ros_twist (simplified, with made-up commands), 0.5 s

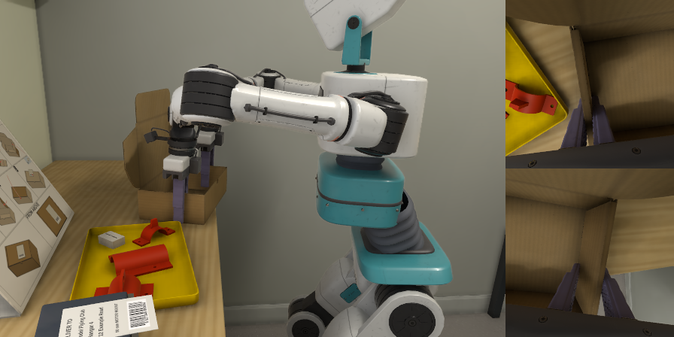R 470 -159 835, 6 -9 -99, 0 -100 9, 35. L 475 95 816, 5 -1 -100, 0 -100 1, 9. Base. Camera 181 967 1201, 12 -96 -27, -99 -14 3

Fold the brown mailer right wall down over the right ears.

right_twist: {linear: {x: 0.001, y: -0.001, z: -0.004}, angular: {x: -0.02, y: 0.00, z: 0.00}}
right_gripper: {position: 0.000}
left_twist: {linear: {x: 0.000, y: 0.000, z: 0.000}, angular: {x: 0.00, y: 0.00, z: 0.00}}
left_gripper: {position: 0.006}
cmd_vel: {linear: {x: 0.000, y: 0.000}, angular: {z: 0.000}}
